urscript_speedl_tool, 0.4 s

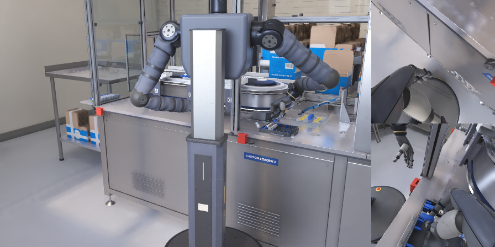R 478 540 1902, -15 94 -31, -82 6 57, 1, tips 15 36 124, 16 58 125, 7 45 63, -10 42 56, -22 42 51. L 134 651 1860, 61 72 -32, 37 -62 -69, 96, tips 15 12 123, 21 -106 124, 4 -106 125, -13 -107 122, -28 -104 102. Base. Camera 1416, 0 28 96, 100 2 0

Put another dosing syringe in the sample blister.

speedl(in_tool([-0.021, -0.013, 0.059, -0.07, 0.00, 0.14]), a=5) # right
rq_move(255) # right
set_thumb([0.000, 0.000, 0.000]) # right
set_index([0.000, 0.000, 0.000]) # right
set_middle([0.000, 0.000, 0.000]) # right
set_ring([0.000, 0.000, 0.000]) # right
set_little([0.000, 0.000, 0.000]) # right
speedl(in_tool([0.000, 0.000, 0.000, 0.00, 0.00, 0.00]), a=5) # left
rq_move(0) # left
set_thumb([0.000, 0.000, 0.000]) # left
set_index([0.000, 0.000, 0.000]) # left
set_middle([0.000, 0.000, 0.000]) # left
set_ring([0.000, 0.000, 0.000]) # left
set_little([0.000, 0.000, 0.000]) # left
set_base([0.000, 0.000, 0.000])
